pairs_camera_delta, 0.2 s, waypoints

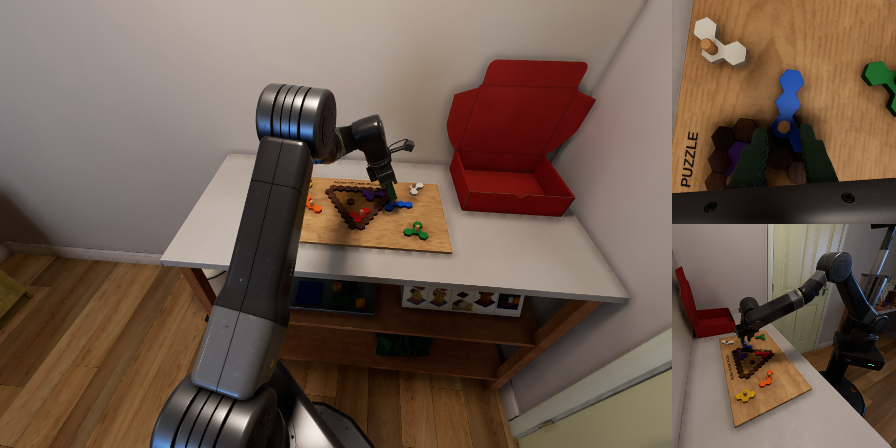R 172 -98 929, 38 62 68, 12 70 -70, 28. Camera 656, 0 -71 -71

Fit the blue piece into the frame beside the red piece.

position x=+5 y=+7 z=+8 rotation rx=+0.0 ry=+0.0 rz=-0.1
